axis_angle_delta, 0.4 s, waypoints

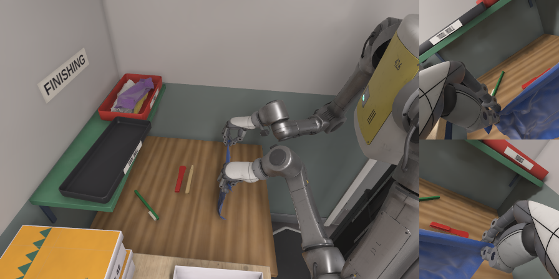R 500 -79 221, 19 8 -98, 98 -7 18, 0, tips 19 49 131, 26 61 136, 7 59 135, -11 55 132. L 448 128 222, 20 -5 -98, -96 -19 -19, 0, tips 17 -42 135, 26 -55 136, 7 -54 135, -12 -51 132. Base. Camera 363 647 885, 22 -71 -66, -94 -33 4

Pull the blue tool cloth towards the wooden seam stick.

right position: 1.5 0.4 4.9; rotation: -0.34 -0.69 -0.64 1.8; thumb: 0.1 1.8 -0.9; index: -0.4 -1.6 -0.7; middle: 0.0 -0.8 -0.4; ring: 0.0 0.0 0.0
left position: 1.5 0.4 4.8; rotation: 0.48 -0.88 -0.01 1.9; thumb: 0.4 -3.2 -1.4; index: -0.6 1.9 -0.9; middle: -0.1 0.9 -0.5; ring: 0.0 0.0 0.0
base: 0.0 0.0 0.0
